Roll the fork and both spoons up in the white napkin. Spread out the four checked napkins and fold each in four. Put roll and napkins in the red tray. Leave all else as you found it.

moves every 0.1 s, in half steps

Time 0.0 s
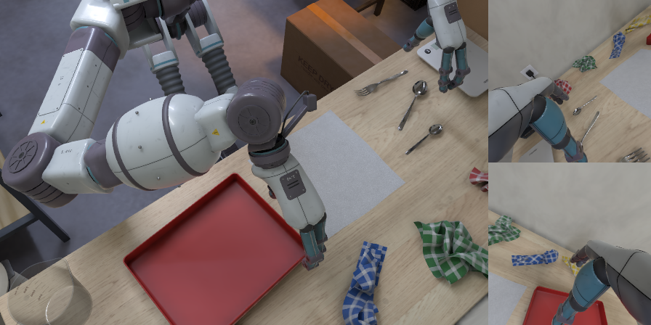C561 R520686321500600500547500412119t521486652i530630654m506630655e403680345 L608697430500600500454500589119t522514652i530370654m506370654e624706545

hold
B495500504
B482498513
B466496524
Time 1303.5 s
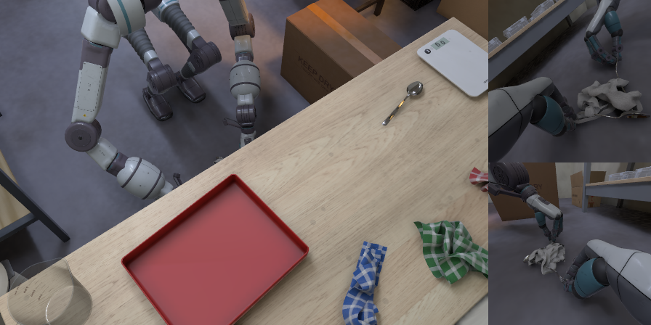C561 R453943467498585553600500505000t522549653i530566654m506568654e346832469 L498941502500600500482500598000t521453654i531435656m506446651e493857639

L509500495
L509500493500502500500
L511500491
L511500491500502500500
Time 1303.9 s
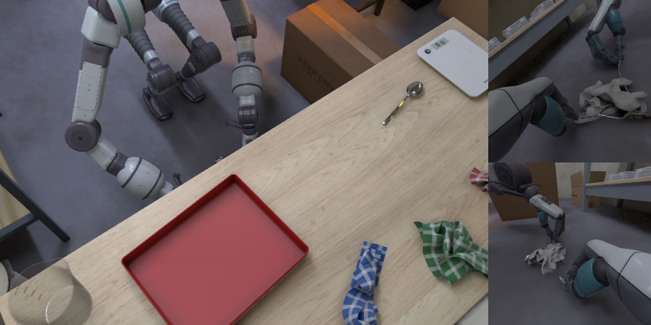C561 R454943467498585553600500505000t522549653i530566654m506568654e346832469 L500941500500600500483500599000t521453654i531436656m506446651e495857638

L509500493
L509500493500502500500
Rt500530487 L509500493
L511500493500502500500
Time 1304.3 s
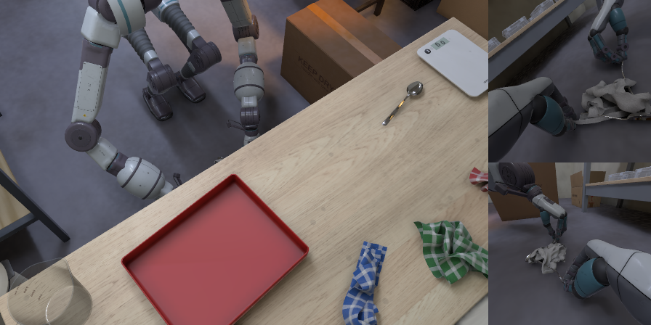C561 R454943467498585553600500505000t522549653i530566654m506568654e346832469 L502941499500600500484500599000t521453654i531436656m506446651e497857636

L509500493500502500500
L509500493500502500500
L507500493500502500500
L509500491500502500500
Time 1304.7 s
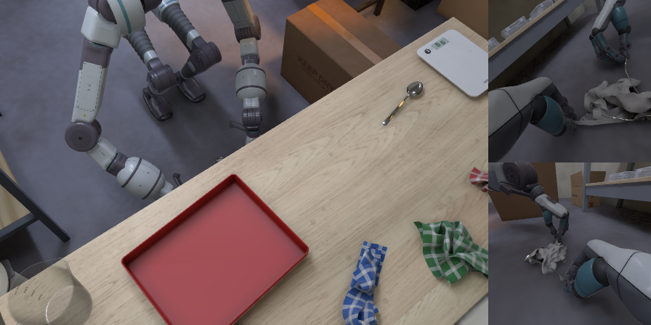C561 R453943467498585553600500505000t522549653i530566654m506568653e346832469 L504941497500600500486500599000t521453654i531436656m506446651e499857634

L509500491500502500500
L509500491
L507500493500502500500
L507500491
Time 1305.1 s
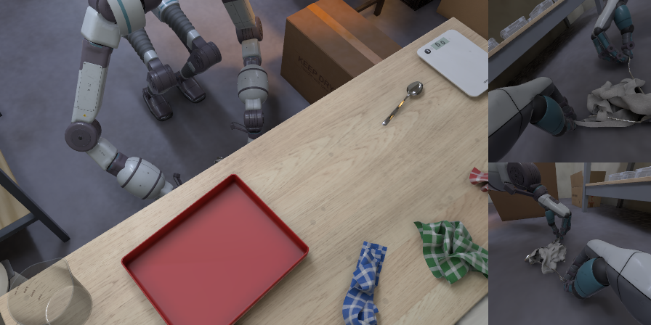C561 R453943467498585553600500505000t522549653i530566654m506568653e346832469 L505941496501600500487500599000t521453654i531436656m506446651e501857632

L509500491500502500500
L507500491
L507500491
L507500491500502500500
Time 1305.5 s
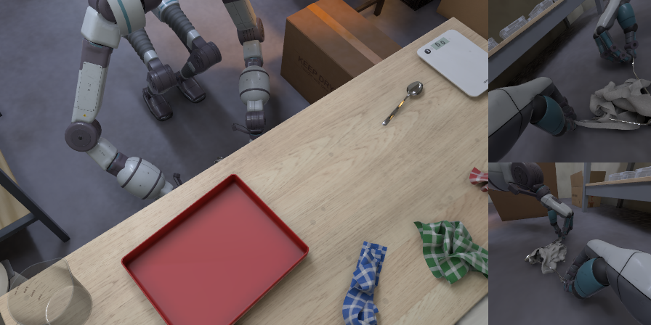C561 R454943467498585553600500505000t522549653i530566654m506568653e346832469 L507941493500600500488500599000t521453654i531436656m506446651e503857630

L509498491
L509500491
L507500491
L507500491500502500500
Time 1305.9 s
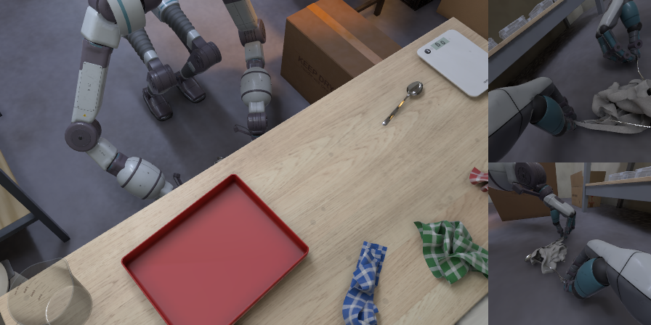C561 R454943467498585553600500505000t522549653i530566654m506568653e346832469 L508941492501600500489500599000t521453654i531436656m506446651e505857628

L507500493
L507500493
L505500494
L503500494
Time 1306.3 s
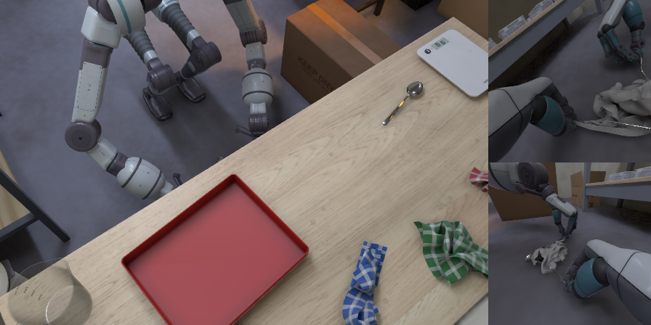C561 R453943467498585553600500505000t522549653i530566654m506568653e346832469 L510941490501600500490500599000t521453654i531436656m506446651e506857627

L502500496
hold
hold
hold
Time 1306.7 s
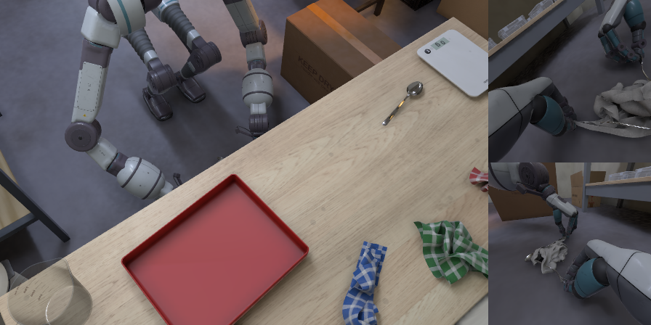C561 R453943467498585553600500505000t522549653i530566654m506568653e346832469 L510941490501600500489500599000t521453654i531436656m506446651e506857626

hold
hold
hold
hold
